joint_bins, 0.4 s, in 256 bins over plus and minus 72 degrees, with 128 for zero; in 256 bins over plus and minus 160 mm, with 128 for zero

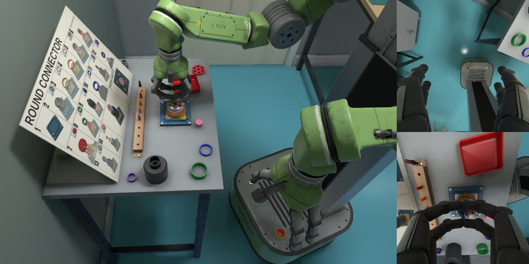R joints 7 -11 42 76 128 137 -38, 468 -246 73, 1 0 -100, -93 36 0, 0, tips 18 -7 130, 18 6 130, -18 6 129, -18 -6 129. L joints 1 -44 88 69 119 150 -152, 403 201 176, 0 0 -100, 0 -100 0, 126, tips 18 74 147, 18 -74 147, -18 -74 147, -18 74 147. Torso joints 750. Base. Camera 667 343 749, -26 -52 -81, -92 40 4

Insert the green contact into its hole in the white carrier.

128 130 126 127 129 126 129 0 128 128 128 128 128 128 128 129 128 128 127 128 128 128 128 128 128 128 128 255 128 128 128 128 128 128 128 128 128 128 128 128 128 128 128 128
